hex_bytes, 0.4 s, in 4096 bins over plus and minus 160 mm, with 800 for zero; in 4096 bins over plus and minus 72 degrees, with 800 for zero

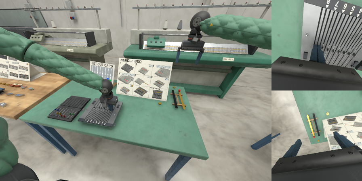R 330 220 600, 0 100 0, -98 0 20, 110. L -181 530 475, 1 100 4, -98 0 21, 1. Base. Head 12 37. Camera 589, 0 60 80, 100 0 0

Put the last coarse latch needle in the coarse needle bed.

8008008008008008000007FE7FA82D81384A802FFF800800800800800
